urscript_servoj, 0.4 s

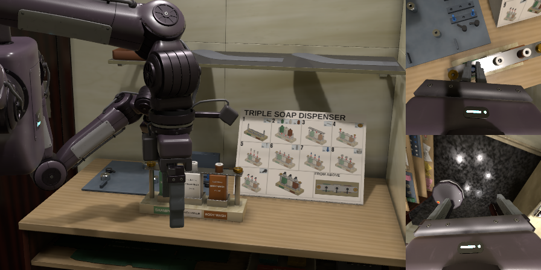R joints 0 135 -5 104 -71 42 109, 390 -470 368, 0 0 -100, 0 -100 0, 110. L joints 4 4 18 122 -45 -107 -108, 468 358 187, 33 37 -87, 75 -66 0, 9. Torso joints 757. Base. Camera 304 -1304 721, 15 95 -28, 99 -16 1
servoj([-0.0011, 2.3523, -0.0930, 1.8166, -1.2477, 0.7314, 1.9018]) # right
rq_move(0) # right
servoj([0.0779, 0.0771, 0.3130, 2.1311, -0.7890, -1.8600, -1.8809]) # left
rq_move(235) # left
set_torso([0.757])
set_base([0.000, 0.000, 0.0000])

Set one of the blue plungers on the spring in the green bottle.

servoj([-0.0019, 2.3523, -0.0926, 1.8162, -1.2475, 0.7314, 1.9019]) # right
servoj([0.0692, 0.0818, 0.3111, 2.1301, -0.7911, -1.8506, -1.8734]) # left
rq_move(236) # left
set_base([0.000, 0.000, 0.0004])
